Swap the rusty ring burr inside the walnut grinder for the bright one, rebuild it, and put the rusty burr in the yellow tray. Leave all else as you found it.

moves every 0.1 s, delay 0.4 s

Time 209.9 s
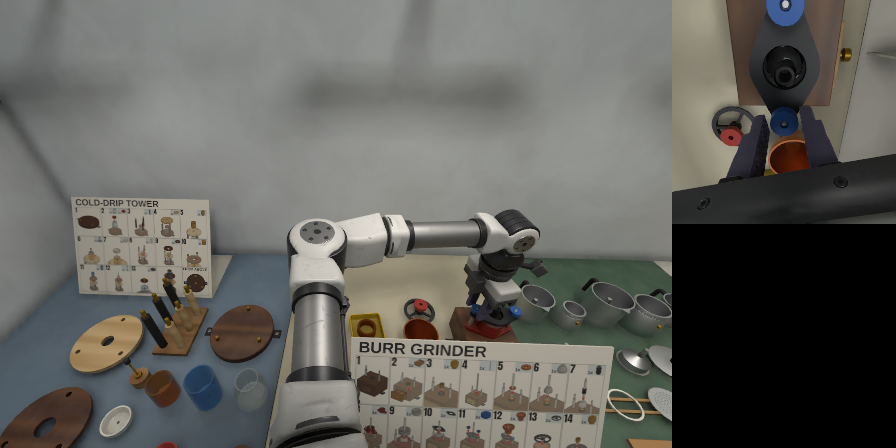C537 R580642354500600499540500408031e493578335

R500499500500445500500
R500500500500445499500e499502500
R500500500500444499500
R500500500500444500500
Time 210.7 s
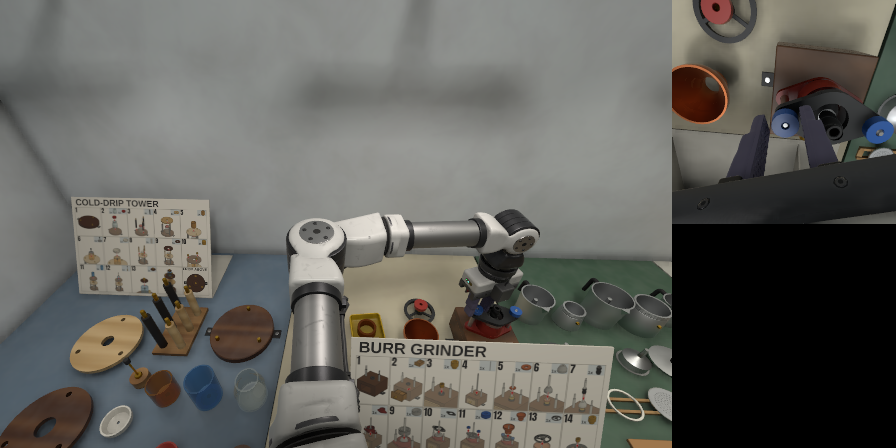C537 R581641354500600500587500549031e493577335

hold
R500500500500500500469
hold
hold
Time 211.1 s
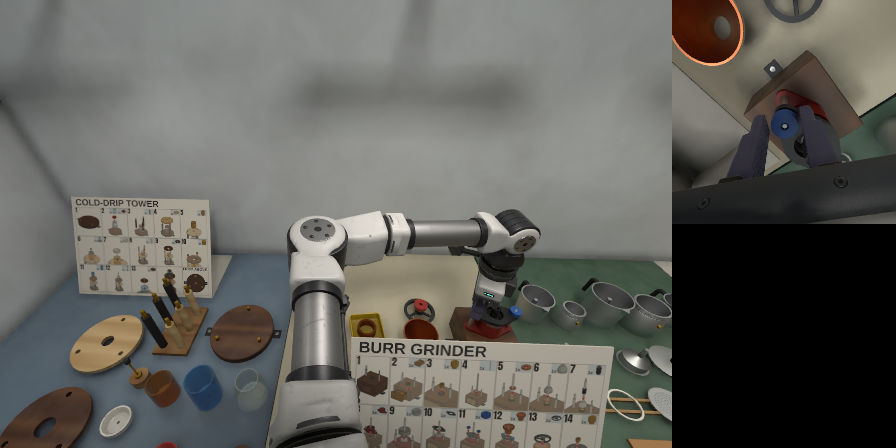C537 R581641354500600500545500589031e493577335

hold
R500500500500504500500
R500500500500523500500
R500500500500544500500
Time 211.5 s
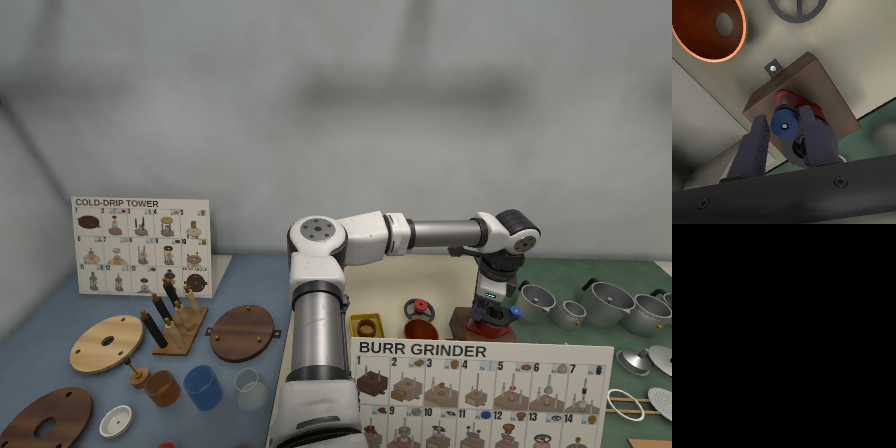C537 R581641354500600500544500590024e493577335

R500500500500554500500e499503500
R499500500500556501500
R499500499500556501500
R499500499500555501500
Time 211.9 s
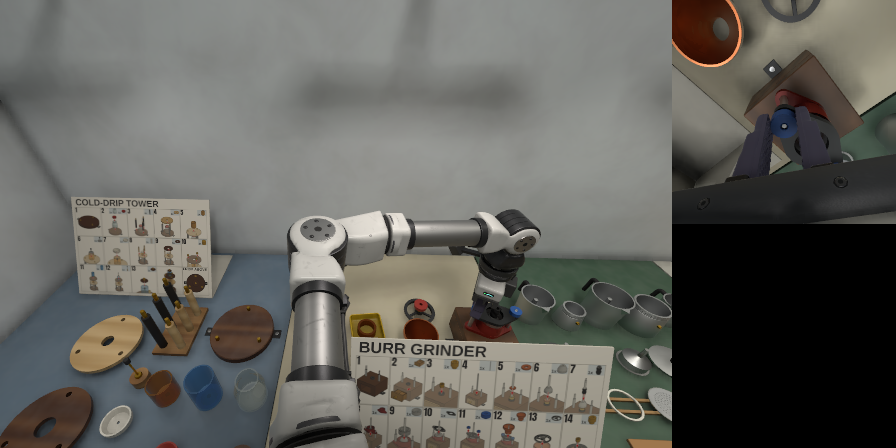C537 R581641354500600500564500577024e493577335

R499500499500555501500
R499500499500556501500
R498500499500556501500
R498500499500555501500e499503500
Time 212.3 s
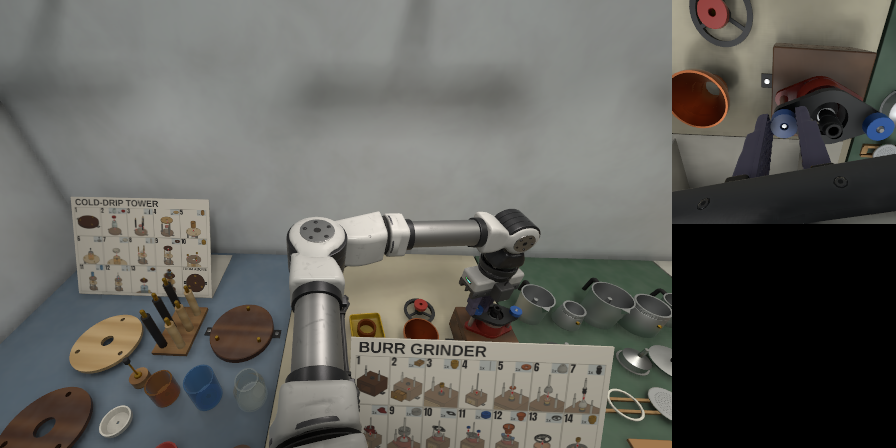C537 R581641354501600500600499504024e493577335

R498500500501555501500
R498500500501556501500
R498500500501556502500
R498500500501555502500
